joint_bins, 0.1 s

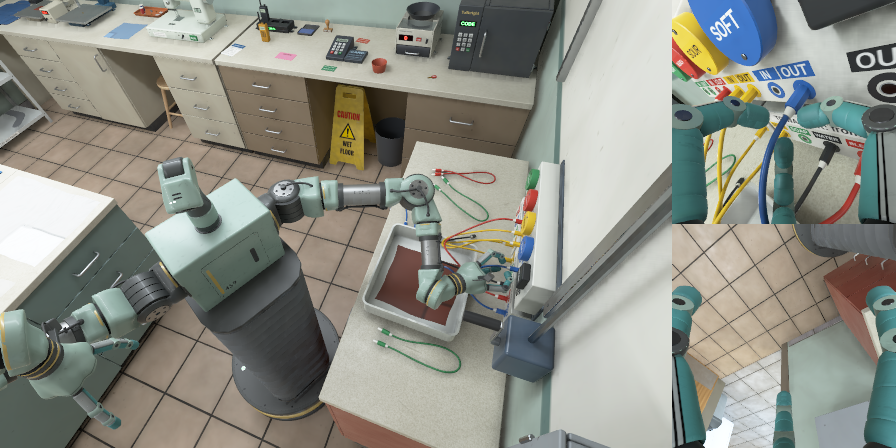R joints 166 69 -109 122 -109 161 116, 217 -345 441, 0 0 -100, 57 82 0, 142, tips 0 -82 147, 71 41 147, -71 41 147. L joints 92 55 -121 97 62 -133 -98, 562 578 207, 37 93 -10, 93 -37 1, 27, tips 0 21 133, 19 -11 132, -19 -11 133. Torso joints 430. Base. Camera 679 -77 1132, -50 35 -79, 66 75 -8

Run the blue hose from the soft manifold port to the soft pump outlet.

128 128 128 128 128 128 128 255 128 128 128 128 128 128 128 128 128 128 128 128 127 127 129 127 48 128 128 128 128 128 128 128 128 128 128 128 128 128
